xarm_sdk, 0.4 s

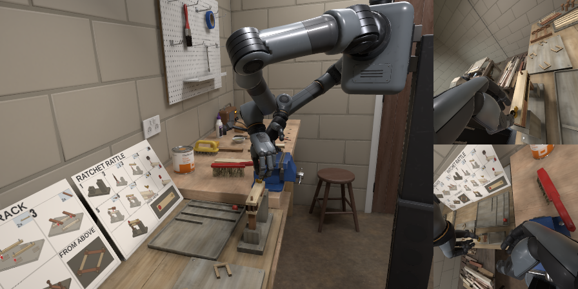R 365 31 209, -60 74 -29, 64 23 -73, 23, tips 17 27 123, 25 67 125, 6 67 124, -14 67 121. L 351 233 155, 2 2 -100, 79 -61 0, 18, tips 17 -30 123, 25 -64 124, 6 -65 125, -13 -40 67. Base. Camera -35 1103 538, 52 -81 -28, -85 -53 -5
right.set_servo_cartesian([365.4, 30.6, 209.1, -111.7, -38.1, 52.7])
right.set_gripper_position(207)
right.move_thumb(17.1, 27.0, 123.4)
right.move_index(25.3, 66.8, 124.5)
right.move_middle(5.6, 66.9, 124.4)
right.move_ring(-14.4, 67.0, 121.1)
left.set_servo_cartesian([350.6, 233.2, 155.0, -179.9, -1.6, 52.4])
left.set_gripper_position(160)
left.move_thumb(16.8, -30.0, 123.3)
left.move_index(25.1, -64.5, 124.4)
left.move_middle(5.6, -64.6, 124.5)
left.move_ring(-13.1, -39.9, 66.8)
base.move(0.0, 0.0, 0.0)

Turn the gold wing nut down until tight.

right.set_servo_cartesian([365.0, 30.9, 209.5, -111.8, -38.1, 52.7])
right.set_gripper_position(210)
right.move_thumb(17.1, 27.7, 123.4)
right.move_index(25.0, 67.0, 124.6)
right.move_middle(5.6, 67.0, 124.4)
right.move_ring(-14.8, 67.6, 121.2)
left.set_servo_cartesian([352.6, 231.6, 159.3, -180.7, -0.6, 108.5])
left.set_gripper_position(170)
left.move_thumb(16.8, -28.7, 123.3)
left.move_index(25.1, -64.6, 125.0)
left.move_ring(-13.2, -39.9, 66.9)
